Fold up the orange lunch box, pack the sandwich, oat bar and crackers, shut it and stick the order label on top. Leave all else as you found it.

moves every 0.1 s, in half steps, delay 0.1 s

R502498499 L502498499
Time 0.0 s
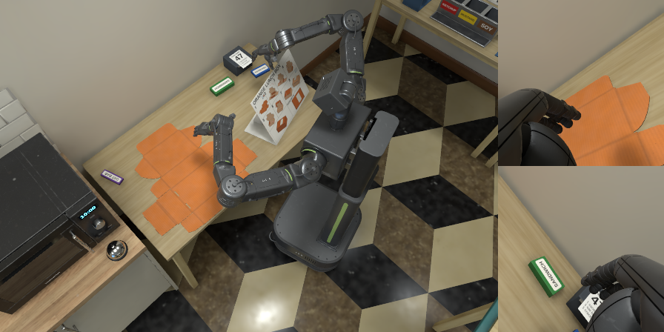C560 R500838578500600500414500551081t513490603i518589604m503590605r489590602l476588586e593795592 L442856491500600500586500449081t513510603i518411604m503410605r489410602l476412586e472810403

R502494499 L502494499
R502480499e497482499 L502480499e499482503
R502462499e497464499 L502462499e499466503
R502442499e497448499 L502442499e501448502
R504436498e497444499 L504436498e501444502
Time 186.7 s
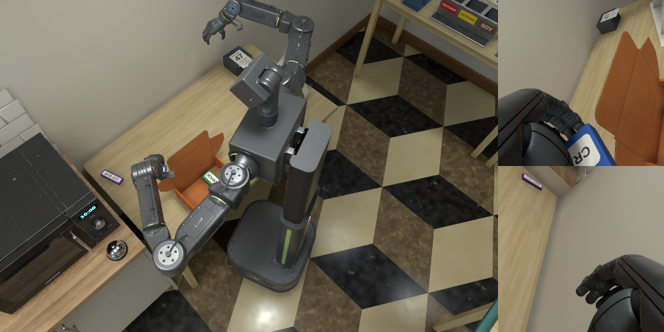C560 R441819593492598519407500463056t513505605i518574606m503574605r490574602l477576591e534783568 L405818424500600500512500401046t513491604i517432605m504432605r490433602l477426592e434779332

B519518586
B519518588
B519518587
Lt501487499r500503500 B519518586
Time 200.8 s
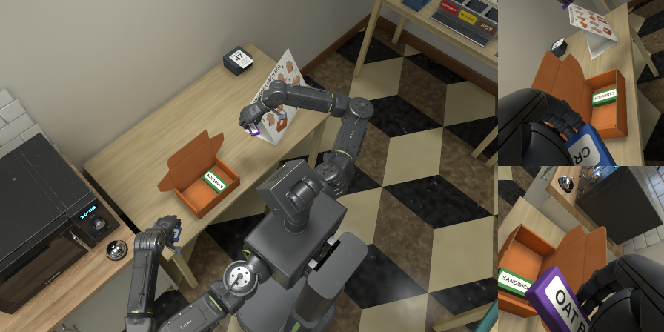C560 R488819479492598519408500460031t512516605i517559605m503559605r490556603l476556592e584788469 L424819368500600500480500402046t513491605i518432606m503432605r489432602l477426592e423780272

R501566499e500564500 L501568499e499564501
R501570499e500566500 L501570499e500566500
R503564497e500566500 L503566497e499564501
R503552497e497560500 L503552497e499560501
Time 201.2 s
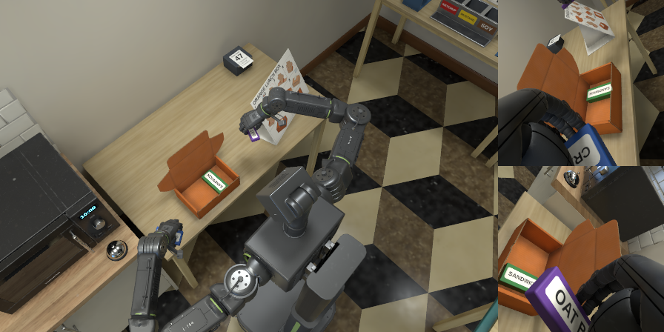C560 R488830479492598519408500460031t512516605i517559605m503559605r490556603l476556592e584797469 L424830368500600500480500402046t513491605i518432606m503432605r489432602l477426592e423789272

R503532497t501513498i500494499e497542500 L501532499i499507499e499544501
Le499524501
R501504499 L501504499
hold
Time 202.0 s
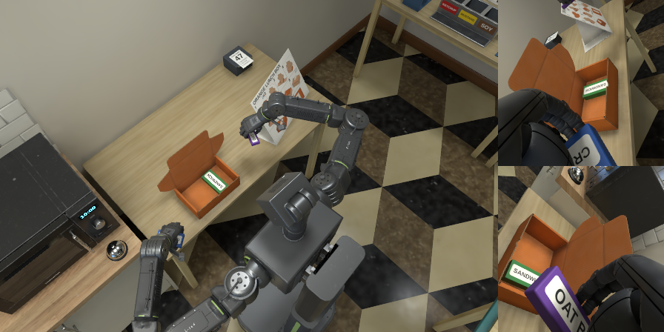C560 R488835479492598519408500460031t513516605i517560605m503559605r490555603l476556592e584804469 L424835368500600500480500402046t513491605i517432605m503432605r489432602l477426592e423797272

R401520404501484501500
R362534369503476503500
R351542361503474503500
R355548368503474503500e345556511
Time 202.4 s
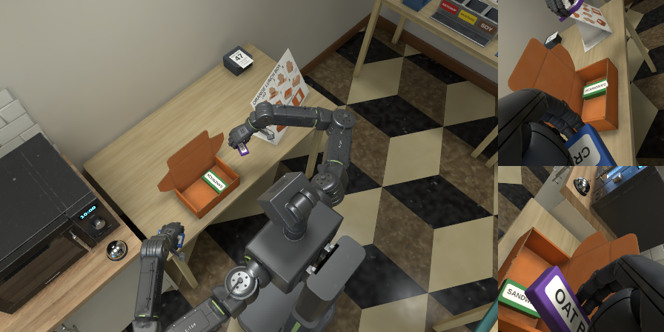C560 R474839466490598519412500453031t513516605i517560605m503559605r490555603l476556592e573809472 L424835368500600500480500402046t513491605i517432605m503432605r489432602l477426592e422797272

R365554378503472503500e349550498
R379560392504472504500
R390566404504472504500
R404572421504474504500
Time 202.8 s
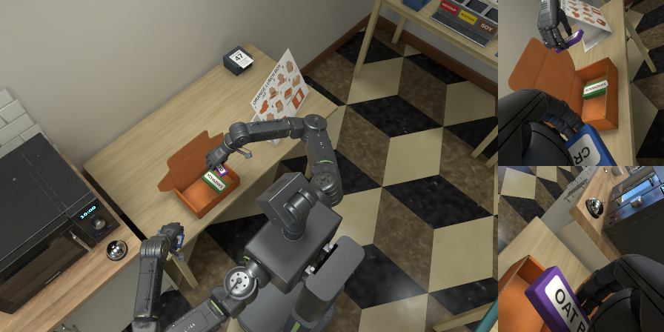C560 R452848448486597519420500440031t513516605i517560605m503559605r490555603l476556592e549818473 L424836368500600500480500402046t513491605i517432605m503432605r489432602l477426592e423797272

R414580439504474504500
R427598477
R438620509500488503500
R447642538
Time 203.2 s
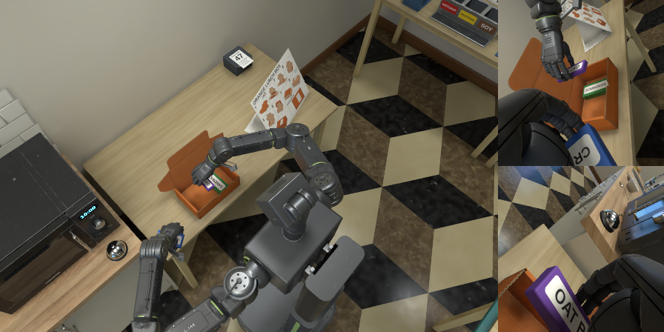C560 R438861439483597518428500431031t513516605i517560605m503559605r490555603l476556592e533825468 L424836368500600500480500402046t513491605i517432605m503432605r489432602l477426592e423797272

R454648547
R468612539501500501500
R483566523
hold
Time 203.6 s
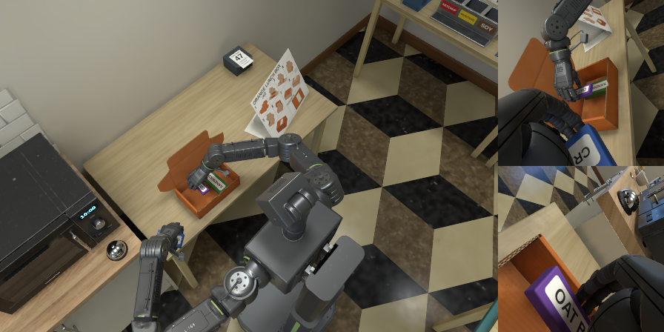C560 R430881445482597517429500429031t513516605i517560605m503559605r490555603l476556592e527833462 L424836368500600500480500402046t513491605i517432605m503432605r489432602l477426592e423797272

hold
hold
hold
hold
hold
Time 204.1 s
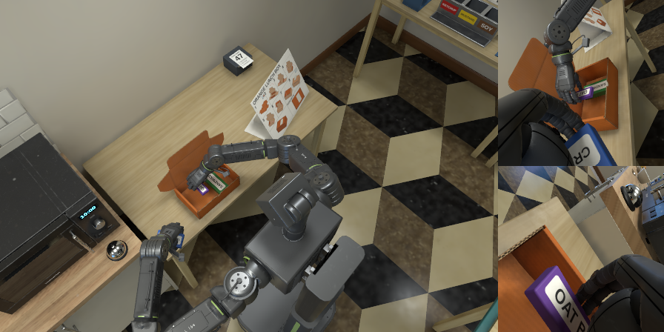C560 R430883446482597518429500430031t513516605i517560605m503559605r490555603l476556592e526834461 L424836368500600500480500402046t513491605i517432605m503432605r489432602l477426592e423797272

R504498504
Lt499487499
hold
hold
hold
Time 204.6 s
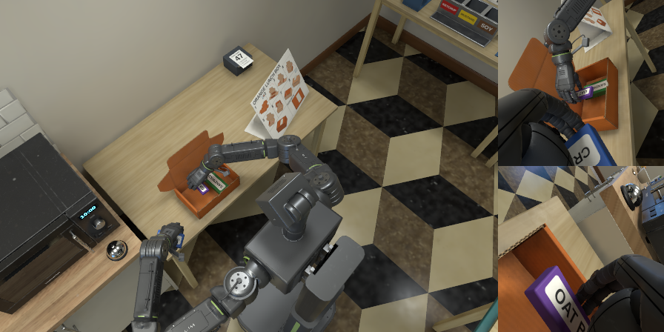C560 R430883446482597518429500430031t513516605i517560605m503559605r490555603l476556592e527834461 L424836368500600500480500402046t513491605i517432605m503432605r489432602l477426592e423797272

R500538503
R497576506
R497610506e481538468
R497616503
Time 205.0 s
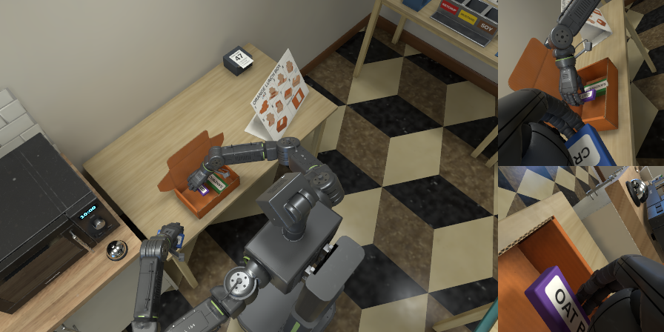C560 R430890447482597518429500430031t513516605i517560605m503559605r490555603l476556592e526836459 L424836368500600500480500402046t513491605i517432605m503432605r489432602l477426592e423797272

R501604501
R504580499t499510498i500495499m500496498
R504548499t500503500i500498500m500498500
R504524499t500499500i500501500m500501500r500501500
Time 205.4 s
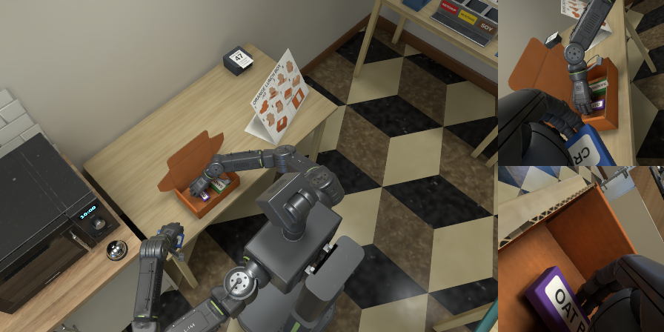C560 R429906447482597518429500430031t513516605i517560605m503559605r490555603l476556592e523842454 L424836368500600500480500402046t513491605i517432605m503432605r489432602l477426592e423797272

Rt500499500i500501500m500501500r500502500l500502500
Rt500499500i500502500m500502500r500503500l500503500
Rt500498500i500503500m500503500r500504500l500504500
Rr500504501
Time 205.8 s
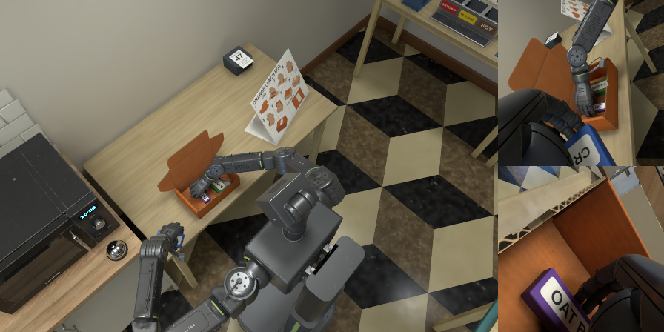C560 R429908447482597518429500430035t513513605i517562605m503561605r490557602l476558592e523843453 L424836368500600500480500402046t513491605i517432605m503432605r489432602l477426592e423797272

Rr500503501
Ri500502500r500501500
Ri500502500
Ri500502500
hold
Lt501487499
hold
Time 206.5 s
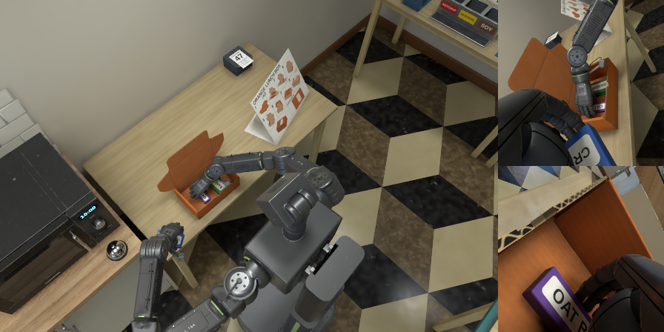C560 R429908447482597518429500430039t513512605i517564605m503563605r490560602l476560592e523843453 L424836368500600500480500402046t513491605i517432605m503432605r489432602l477426592e423797272

hold
R503440500
R504382499i500499500
R507342498500502500500t500501500i500499500m500501500r500503500l500504500
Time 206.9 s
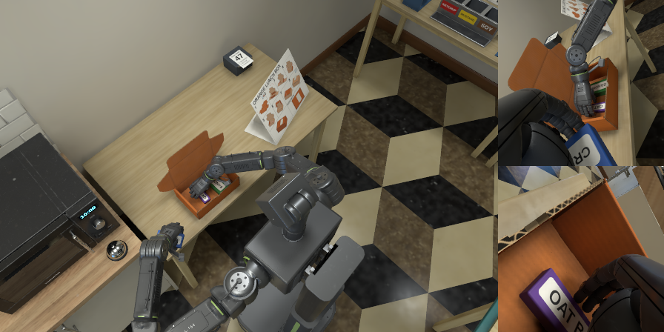C560 R429904447482597518429500430039t513512605i517564605m503563605r490560602l476560592e523843453 L424836368500600500480500402046t513491605i517432605m503432605r489432602l477426592e423797272

R517344500497504500500t500502500r500505500l500506500e526438553
R547370515490516499500
R583398535483530497500t500502500 L504502507500502500500
R624422559476540496500l501501500 L509518542500510500500e465502544
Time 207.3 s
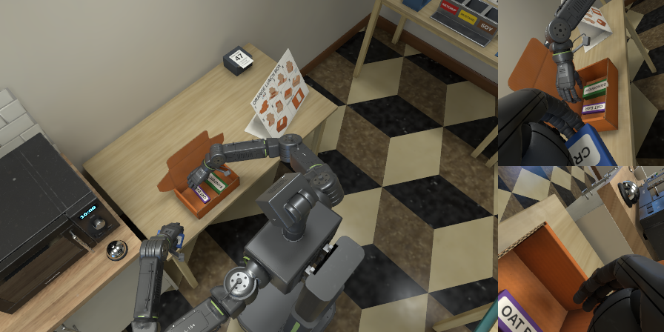C560 R432881448483597517426499433038t513513605i517564605m503564605r490564602l476565592e528834462 L424836368500600500480500402046t513491605i517432605m503432605r489432602l477426592e423797272

R650434575473546496500t499499500i501502500m500502500r500502500l501502500 L517536583500520500500e442508586
R660446577470548499500 L524550616499526501500e427512624
R657454571472550503500 L528558633500530503500
R648460557469552509500 L531560635500532503500
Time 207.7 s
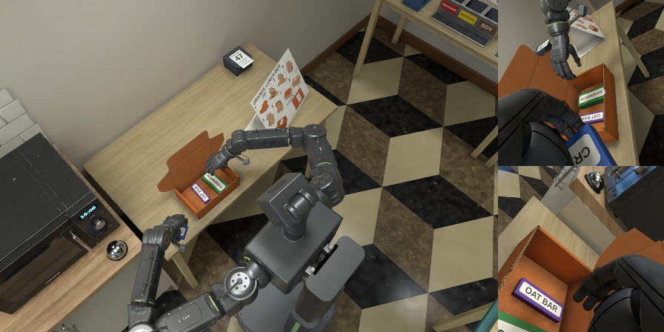C560 R454871458486599507412491454040t513513605i518565605m503566605r490566602l477567592e551828469 L426841380501600500471500404046t513491605i517432605m503432605r489432602l477426592e416798282

R639462543468554516500 L535562634501532501500
R632466533468556522500 L536562632501532501500
R629470528468558525500 L540562631501532501500
R625474523468560525500 L540562631501530501500t499487499
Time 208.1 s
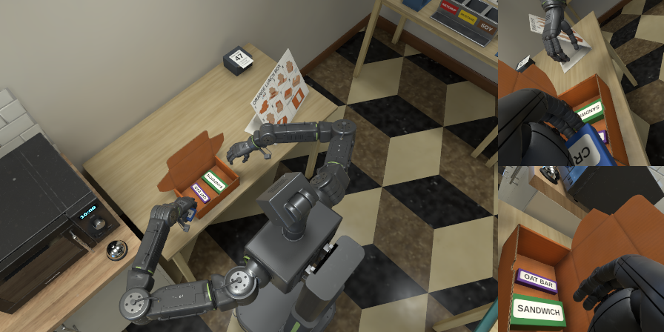C560 R475865466478597496404477484040t512513605i518566605m503566605r490566602l477567592e578820468 L430851401500600499454499411046t513491605i517432605m503432605r489432602l477426592e407803306

R616478518469556523500 L545562632503530500500e510540654
R585484510478540517500 L553560632501526499500e522538655
L563556633500522497500e536536658
R518496498494508503500 L572556636500520497500e552542656
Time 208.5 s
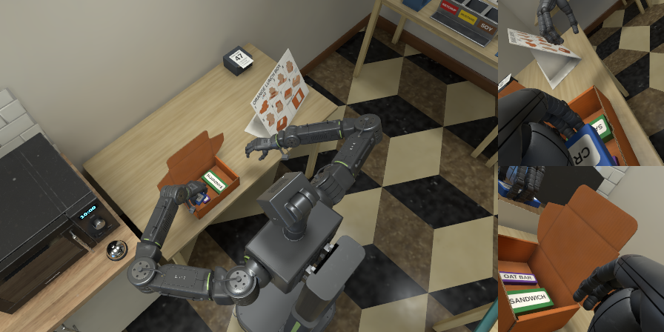C560 R492862468464593490407466515040t512513605i518566605m503566605r490566602l477567592e597803461 L437861422501600499441500419046t513491605i517432605m503432605r489432602l477426592e408809330

R504498499 L574556636499518496500e566538653
L570558629500518497500
L560562616499516499500
L537578594499514499500
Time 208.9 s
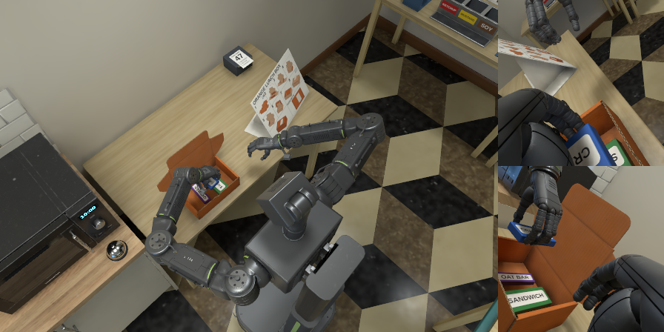C560 R493862469464592489408466517040t512513605i518566605m503566605r490566602l477567592e598800460 L449871446503600497432500427046t513491605i517432605m503432605r489432602l477426592e420816359

L514588572
L499572544501506499500
L497544520
hold
